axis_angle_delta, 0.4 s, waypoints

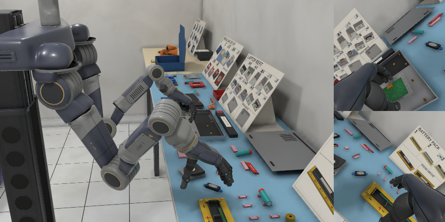R 463 -351 112, 0 0 -100, 98 18 0, 96, tips 15 -12 123, 21 106 124, 4 106 125, -13 107 122, -28 104 102. L 488 195 68, 2 0 -100, -100 1 -2, 55, tips 15 -7 124, 23 -77 126, 6 -77 126, -10 -41 59, -22 -41 54. Base. Camera 282 -1125 620, 9 93 -36, 99 -10 0

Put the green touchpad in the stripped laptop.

right position: 0.0 0.0 0.0; rotation: -0.98 0.15 0.09 0.3
left position: 1.0 6.5 -1.5; rotation: 0.13 0.37 0.92 0.9; gripper: 4.0; thumb: 0.0 -0.6 0.0; index: 0.0 0.3 0.0; middle: 0.0 0.3 -0.1; ring: 0.0 0.0 0.0; little: 0.0 0.0 0.0
base: 0.0 0.0 0.0
